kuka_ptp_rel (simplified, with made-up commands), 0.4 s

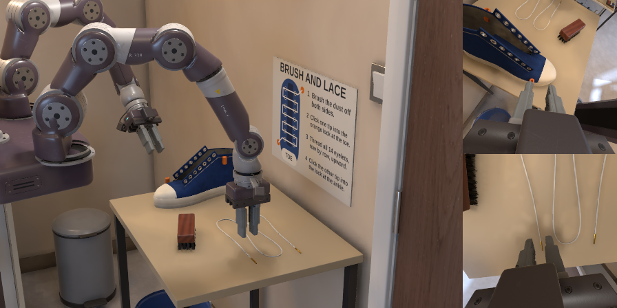R joints 27 34 45 73 0 29 -110, 425 -376 66, -1 0 -100, 99 -11 -1, 20. L joints 11 22 55 82 65 53 -144, 411 91 137, 3 -73 -68, -98 -16 13, 24. Torso joints 779. Base. Camera -353 -1557 782, 50 80 -35, 85 -53 -1

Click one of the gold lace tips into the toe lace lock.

R: PTP_REL {A1 -3.05, A2 2.75, A3 1.74, A4 -0.67, A5 0.66, A6 -3.98, A7 4.72}
R: GRIP(16.2)
L: PTP_REL {A1 -0.04, A2 -0.15, A3 0.05, A4 0.14, A5 0.04, A6 -0.05, A7 -0.02}
